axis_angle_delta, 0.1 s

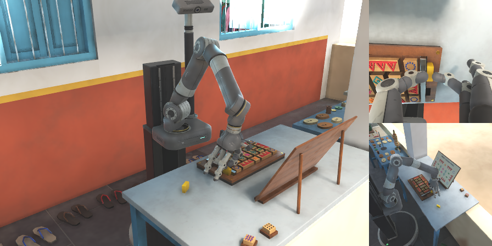R 547 -32 939, -10 -8 -99, 17 -98 7, 7, tips 0 -17 158, 30 96 176, 0 14 161, -30 96 176. Base. Camera 1574 -843 1652, -80 47 -36, 51 86 -2

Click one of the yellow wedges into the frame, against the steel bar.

position: -0.3 0.0 -0.3; rotation: 0.19 -0.98 0.00 5.0; gripper: 0.0; thumb: 0.0 1.0 -0.6; index: 0.0 0.0 0.0; middle: 0.0 -1.6 -1.0; ring: 0.0 0.0 0.0
base: 0.0 0.0 0.0
